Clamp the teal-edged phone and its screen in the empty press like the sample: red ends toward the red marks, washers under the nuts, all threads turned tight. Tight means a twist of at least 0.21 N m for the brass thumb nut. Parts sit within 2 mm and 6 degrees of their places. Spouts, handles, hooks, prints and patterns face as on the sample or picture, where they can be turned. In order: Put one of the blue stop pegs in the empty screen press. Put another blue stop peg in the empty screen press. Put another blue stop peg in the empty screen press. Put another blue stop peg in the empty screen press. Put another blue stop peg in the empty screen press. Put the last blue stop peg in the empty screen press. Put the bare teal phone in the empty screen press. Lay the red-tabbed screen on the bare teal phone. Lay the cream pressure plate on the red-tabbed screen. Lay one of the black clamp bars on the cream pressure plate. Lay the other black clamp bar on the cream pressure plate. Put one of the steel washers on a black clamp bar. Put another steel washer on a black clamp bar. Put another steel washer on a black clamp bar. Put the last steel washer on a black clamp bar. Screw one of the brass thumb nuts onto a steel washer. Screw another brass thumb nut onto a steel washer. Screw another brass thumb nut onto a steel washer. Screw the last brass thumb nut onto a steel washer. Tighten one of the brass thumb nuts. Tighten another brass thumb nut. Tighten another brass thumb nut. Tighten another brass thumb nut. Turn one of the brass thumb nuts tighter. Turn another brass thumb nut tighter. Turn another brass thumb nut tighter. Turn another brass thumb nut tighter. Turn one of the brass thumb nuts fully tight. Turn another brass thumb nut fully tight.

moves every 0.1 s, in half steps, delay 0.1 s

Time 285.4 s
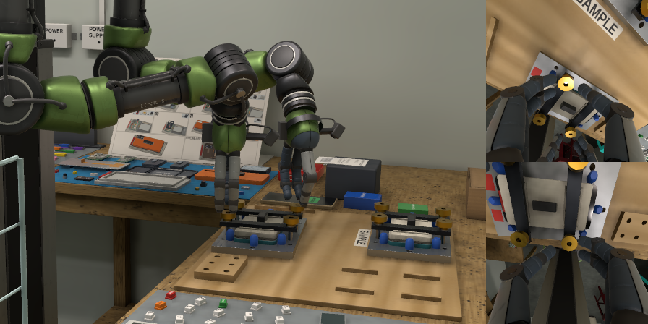C512 R496585577499600501499501400034t500474645i512525647m488525647e416536526 L528585591500600500529500404032t500525645i512476647m488476647e442536640

hold
hold
hold
hold
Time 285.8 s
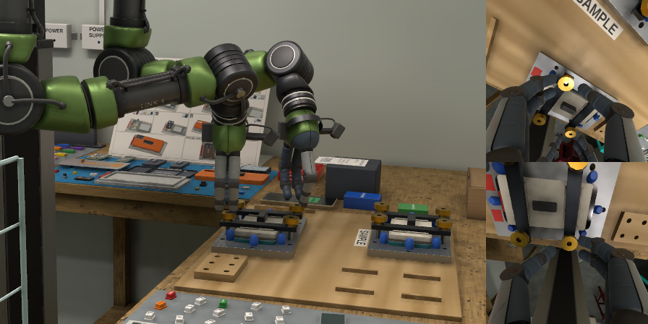C512 R496585577499600501499501400034t500474645i512525647m488525647e416536526 L528585591500600500529500404032t500525645i512476647m488476647e442536640

hold
hold
hold
hold
